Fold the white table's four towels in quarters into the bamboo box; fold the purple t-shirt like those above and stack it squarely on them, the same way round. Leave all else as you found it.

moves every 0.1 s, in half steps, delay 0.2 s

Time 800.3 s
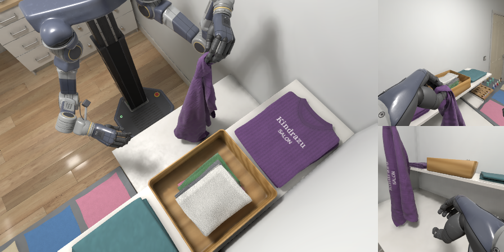C567 R429738344553579530574474437036t515521624i521572625m504572625r488572622l473575609e349754394 L516653377458575448469542585000t518454621i521440626m504445624r488449622l472447609e519701439

hold
hold
hold
hold
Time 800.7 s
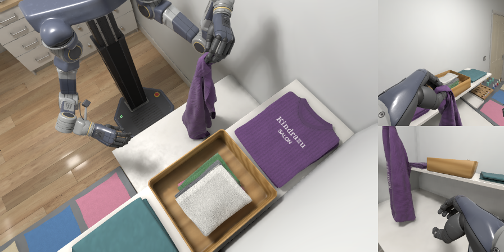C567 R429738344553579530574474437036t515521624i521572625m504572625r488572622l473575609e349754394 L516653377458575448469542585000t518454621i521440626m504445624r488449622l472447609e519701439

hold
hold
hold
hold
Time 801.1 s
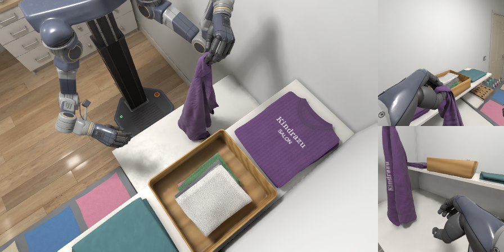C567 R429738344553579530574474437036t515521624i521572625m504572625r488572622l473575609e349754394 L516653377458575448469542585000t518454621i521440626m504445624r488449622l472447609e519701439

hold
hold
hold
hold
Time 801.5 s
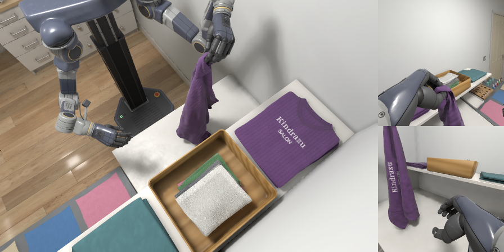C567 R429738344553579530574474437036t515521624i521572625m504572625r488572622l473575609e349754394 L516653377458575448469542585000t518454621i521440626m504445624r488449622l472447609e519701439

hold
hold
hold
hold
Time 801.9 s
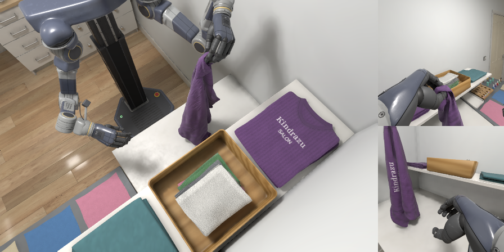C567 R429738344553579530574474437036t515521624i521572625m504572625r488572622l473575609e349754394 L516653377458575448469542585000t518454621i521440626m504445624r488449622l472447609e519701439

hold
hold
hold
hold
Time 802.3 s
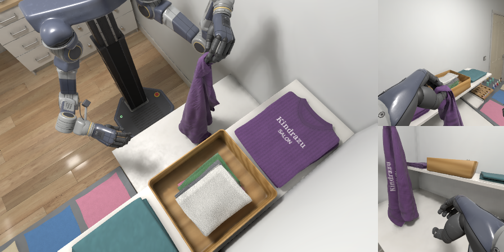C567 R429738344553579530574474437036t515521624i521572625m504572625r488572622l473575609e349754394 L516653377458575448469542585000t518454621i521440626m504445624r488449622l472447609e519701439

hold
hold
hold
hold
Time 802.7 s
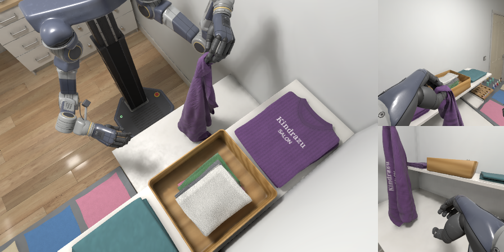C567 R429738344553579530574474437036t515521624i521572625m504572625r488572622l473575609e349754394 L516653377458575448469542585000t518454621i521440626m504445624r488449622l472447609e519701439

hold
hold
hold
hold
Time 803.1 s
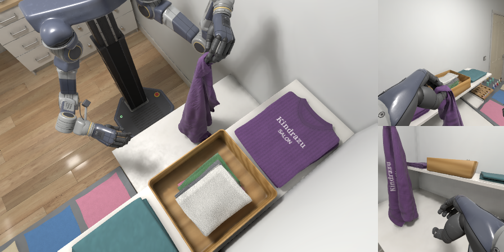C567 R429738344553579530574474437036t515521624i521572625m504572625r488572622l473575609e349754394 L516653377458575448469542585000t518454621i521440626m504445624r488449622l472447609e519701439

hold
hold
hold
hold
